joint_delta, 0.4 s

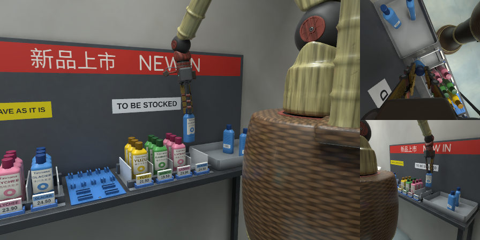R joints 19 17 35 85 -9 47 124, 559 -212 248, -9 -8 -99, -69 73 0, 25. Torso joints 417. Base. Camera -35 662 368, 58 -80 -16, -81 -59 0

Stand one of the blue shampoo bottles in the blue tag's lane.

R486521514492522487694493 B500500500
